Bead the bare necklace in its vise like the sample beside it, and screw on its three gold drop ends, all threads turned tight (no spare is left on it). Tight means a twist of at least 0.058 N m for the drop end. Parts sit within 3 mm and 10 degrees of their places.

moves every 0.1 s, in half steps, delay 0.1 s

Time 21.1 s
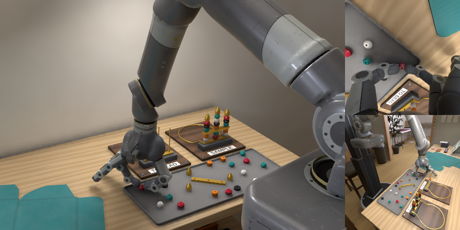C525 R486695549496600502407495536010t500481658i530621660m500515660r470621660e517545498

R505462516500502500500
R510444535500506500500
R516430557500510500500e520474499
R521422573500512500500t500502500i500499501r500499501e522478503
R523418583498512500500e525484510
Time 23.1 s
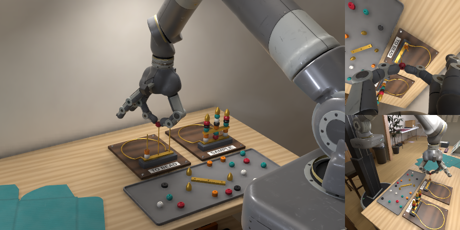C525 R496666585496600502415495552010t500482658i530612667m500515660r470613667e527543506

R500556500
R498564500
R500570500
R500568500
R500546500
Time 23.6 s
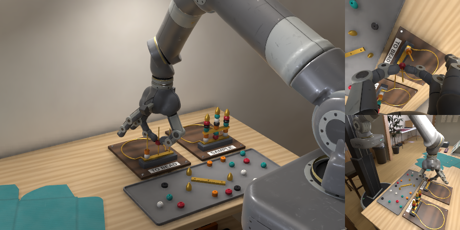C525 R496683585496600502415495552010t500482658i530611667m500515660r470612668e525553511

R500520500
hold
hold
hold
R500498500t500501499m500498499r500503498
R500494500t500501500m500499500r500501500
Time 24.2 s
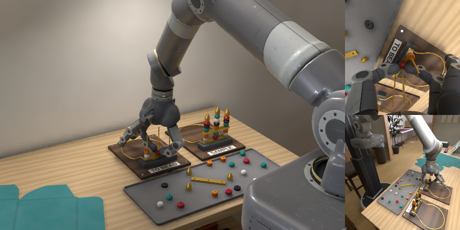C525 R496687585496600502415495552010t500482658i530611667m500515660r470612668e525555512

R500486500t500498500m500502500
R500472500t500497500m500503500e497482488
R500446500t500497500e499468480
R502422500i500506496m500503500r500506496
R500410498i500510493r500509493
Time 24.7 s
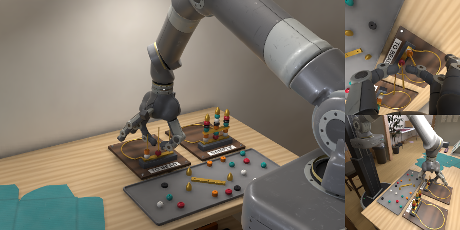C525 R496678585495600503415495552015t500479658i530611667m500518660r470612667e525547508

R502414496i500510492r500509492
R505438482500496500500i500507494r500507494
R508468463500492500500i500505496r500505496
R512504435498486498500
R517530413498478498500i500501499r500501499
